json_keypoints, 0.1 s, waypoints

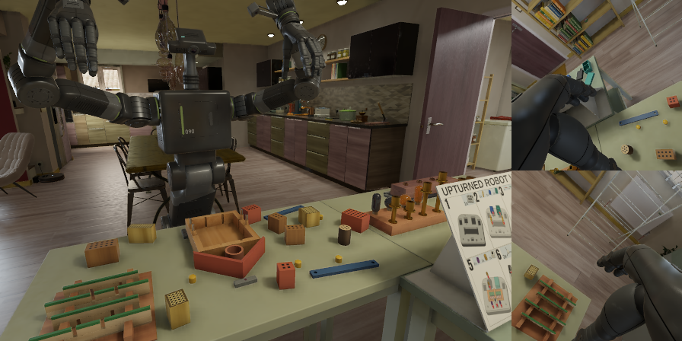R 470 -342 522, 0 0 -100, 100 0 0, 96, tips 15 -12 123, 21 106 124, 4 106 125, -13 107 122, -28 104 102. L 511 146 522, 0 0 -100, -100 0 0, 96, tips 15 12 123, 21 -106 124, 4 -106 125, -13 -107 122, -28 -104 102. Base. Camera 1160 -323 462, -86 45 -26, 47 88 -1
{"right": {"points": [469.7, -342.9, 641.9, 411.6, -342.3, 522.0, 527.6, -342.3, 521.9], "thumb": [14.9, -12.0, 123.1], "index": [21.1, 105.6, 124.2], "middle": [3.9, 106.3, 125.3], "ring": [-12.5, 106.7, 121.6], "little": [-28.2, 104.4, 102.2]}, "left": {"points": [511.4, 145.8, 642.1, 453.4, 146.2, 522.1, 569.4, 146.4, 522.1], "thumb": [15.1, 12.0, 123.1], "index": [21.1, -105.6, 124.2], "middle": [4.0, -106.2, 125.3], "ring": [-12.5, -106.9, 121.5], "little": [-28.1, -104.4, 102.2]}, "base": [0.0, 0.0, 0.000]}

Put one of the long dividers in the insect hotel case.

{"right": {"points": [468.9, -341.1, 642.9, 410.8, -340.9, 523.0, 526.8, -341.0, 522.9]}, "left": {"points": [511.0, 147.8, 642.3, 452.7, 147.7, 522.4, 568.7, 147.8, 522.1]}, "base": [5.6, -18.2, 0.028]}
